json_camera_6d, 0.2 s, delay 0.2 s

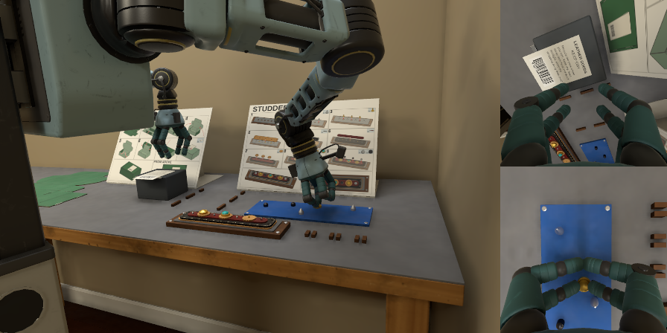R 184 95 806, 38 92 5, -40 21 -89, 0, tips 19 -6 107, 19 6 107, -19 13 110, -19 -13 110. L -240 -44 1047, 6 98 20, 69 -19 70, 40, tips 19 28 131, 19 -28 131, -19 -28 131, -19 28 131. Base. Camera 293, -6 -98 -20
{"right": {"position": [0.184, 0.095, 0.806], "rotation": [0.837, -0.315, -0.447, -0.397, 0.214, -0.893], "gripper": 0.000, "thumb": [0.019, -0.006, 0.107], "index": [0.019, 0.006, 0.107], "middle": [-0.019, 0.013, 0.110], "ring": [-0.019, -0.013, 0.110]}, "left": {"position": [-0.240, -0.044, 1.047], "rotation": [-0.725, -0.093, 0.683, 0.686, -0.188, 0.703], "gripper": 0.040, "thumb": [0.019, 0.028, 0.131], "index": [0.019, -0.028, 0.131], "middle": [-0.019, -0.028, 0.131], "ring": [-0.019, 0.028, 0.131]}, "base": [0.000, 0.000, 0.000]}

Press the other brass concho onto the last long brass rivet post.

{"right": {"position": [0.143, 0.075, 0.787], "rotation": [0.837, -0.316, -0.447, -0.397, 0.212, -0.893], "gripper": 0.000, "thumb": [0.019, -0.007, 0.108], "index": [0.019, 0.007, 0.108], "middle": [-0.019, 0.009, 0.108], "ring": [-0.019, -0.009, 0.108]}, "left": {"position": [-0.240, -0.044, 1.047], "rotation": [-0.725, -0.093, 0.683, 0.686, -0.189, 0.703], "gripper": 0.040, "thumb": [0.019, 0.028, 0.131], "index": [0.019, -0.028, 0.131], "middle": [-0.019, -0.028, 0.131], "ring": [-0.019, 0.028, 0.131]}, "base": [0.000, 0.000, 0.000]}
